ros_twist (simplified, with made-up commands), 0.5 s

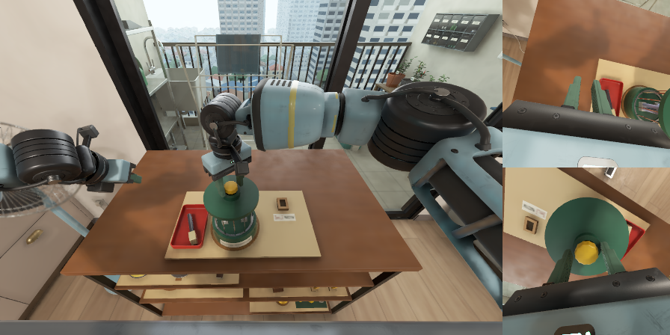R 455 57 222, 0 0 -100, -64 77 0, 50. L 471 333 234, 57 0 -82, 0 -100 0, 20. Base. Camera 125 0 588, 75 0 -67, 0 -100 0

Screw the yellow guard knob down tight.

right_twist: {linear: {x: 0.000, y: 0.000, z: 0.000}, angular: {x: 0.02, y: 0.00, z: 2.18}}
right_gripper: {position: 0.050}
left_twist: {linear: {x: 0.000, y: 0.000, z: 0.000}, angular: {x: 0.00, y: 0.00, z: 0.00}}
left_gripper: {position: 0.020}
cmd_vel: {linear: {x: 0.000, y: 0.000}, angular: {z: 0.000}}
